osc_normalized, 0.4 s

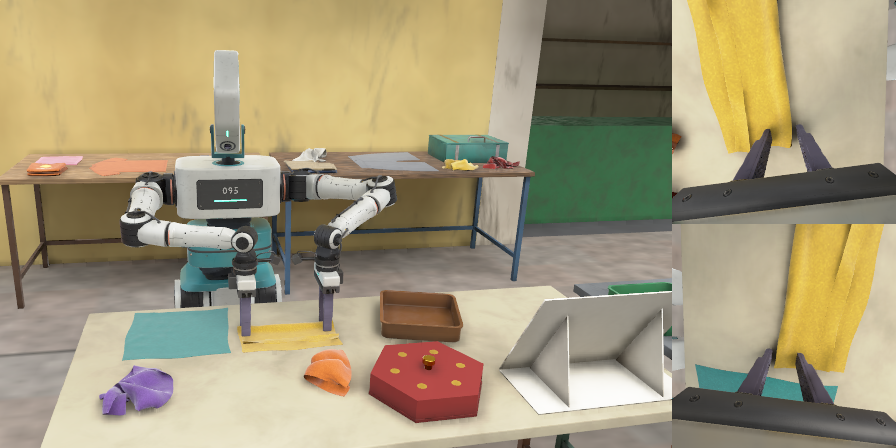R 466 15 814, 1 -1 -100, 100 -1 1, 44. L 473 241 814, 0 0 -100, -100 1 0, 46. Base. Camera 2008 -117 1606, -93 23 -30, 23 97 4

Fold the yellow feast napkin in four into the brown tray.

[0.034, -0.001, -0.001, 0.003, 0.007, 0.000, 0.53, 0.034, -0.005, 0.003, 0.003, -0.010, 0.001, 0.54, 0.000, 0.000, 0.000]
